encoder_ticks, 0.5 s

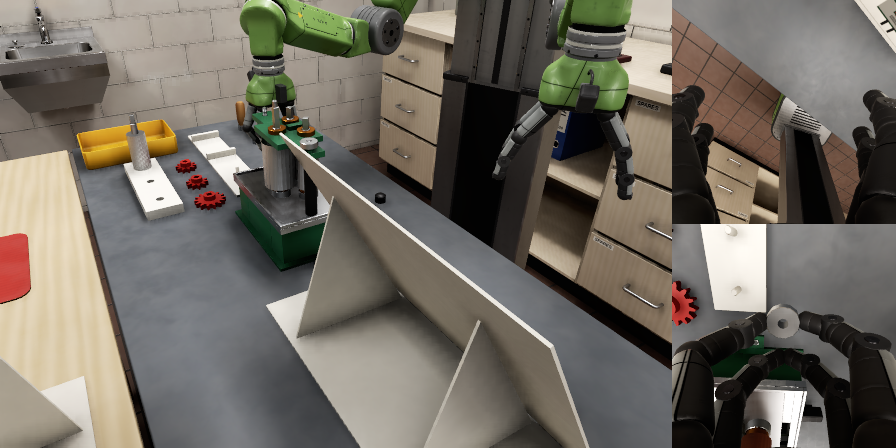R joints 5 -21 53 77 126 140 -44, 442 -228 944, 0 0 -100, -97 26 0, 22, tips 18 -19 146, 18 18 146, -18 5 146, -18 -5 146. L joints 20 -19 80 56 107 162 -164, 456 336 1060, 0 0 -100, 32 -95 0, 126, tips 18 74 147, 18 -74 147, -18 -74 147, -18 74 147. Torso joints 823. Base. Camera 1089 503 1345, -64 -56 -52, -65 76 -1
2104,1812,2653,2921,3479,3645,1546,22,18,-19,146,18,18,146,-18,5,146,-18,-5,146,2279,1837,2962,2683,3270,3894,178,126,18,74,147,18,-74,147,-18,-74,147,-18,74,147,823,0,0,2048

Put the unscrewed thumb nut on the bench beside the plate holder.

2095,1847,2461,3013,3558,3532,2076,7,18,-8,142,18,2,140,-18,-14,137,-18,13,137,2279,1838,2961,2683,3270,3894,178,126,18,74,147,18,-74,147,-18,-74,147,-18,74,147,823,0,0,2048
